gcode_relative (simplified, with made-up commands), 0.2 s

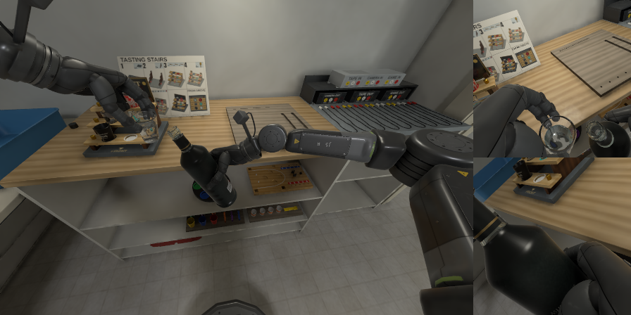R 451 28 75, -51 68 -53, 86 44 -27, 58, tips 12 12 124, 20 84 125, 4 85 126, -13 89 122, -28 99 105. L 482 139 252, -5 -43 -90, -99 17 -2, 39, tips 15 -19 124, 24 -74 125, 6 -72 125, -11 -43 56, -22 -42 51. Base. Head -9 34. Camera 146 -12 422, 74 -12 -67, -15 -99 2

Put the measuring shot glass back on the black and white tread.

T1 G91 G1 X0.0 Y0.0 Z0.0 A0.0 B0.0 C0.0 S43.2
T2 G91 G1 X0.7 Y2.7 Z-1.0 A-3.1 B0.5 C0.0 S24.6
